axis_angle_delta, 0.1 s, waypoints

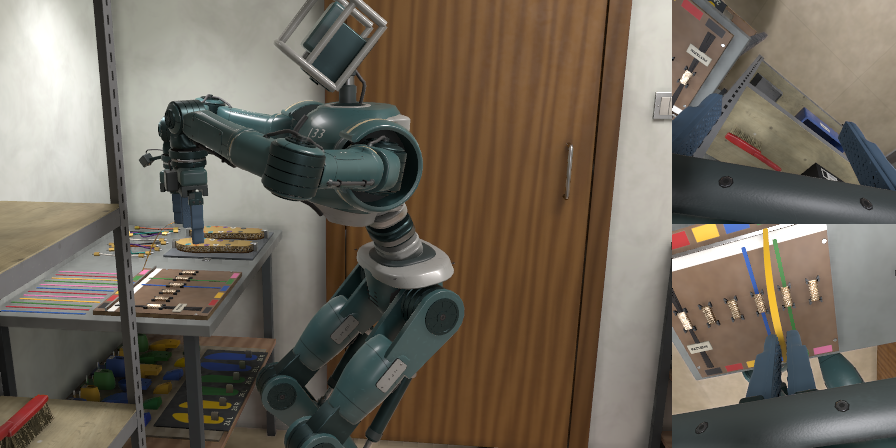R 381 -185 168, 0 -1 -100, -46 -89 0, 7. L 401 162 231, 0 0 -100, 0 100 0, 110. Base. Camera 582 1465 582, -33 -91 -26, -94 34 0

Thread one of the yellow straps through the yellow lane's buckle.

right position: -1.9 6.2 -0.1; rotation: 0.85 0.52 0.06 0.3; gripper: 0.7
left position: 0.0 0.0 0.0
base: 0.0 -0.1 0.1
